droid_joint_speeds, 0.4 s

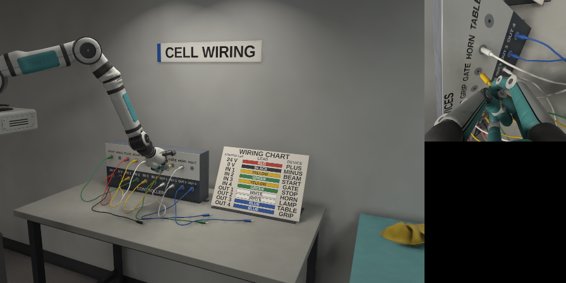R joints 42 66 92 -59 -34 -119, 637 -358 179, 75 -3 -66, -52 61 -60, 15, tips 0 28 98, 4 -4 141, -7 -11 122, -5 3 140, -26 -8 109. Torso joints 953. Base. Camera -724 -1243 643, 89 42 -20, 43 -90 1

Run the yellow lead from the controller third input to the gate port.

[-0.01, 0.01, -0.01, 0.01, 0.01, 0.00, 0.89, 0.000, 0.000, 0.000, 0.000, 0.000, 0.000, 0.000, 0.000, 0.000, 0.000, 0.000, 0.000, 0.000, 0.000, 0.000, 0.000, 0.000, 0.000, 0.000]
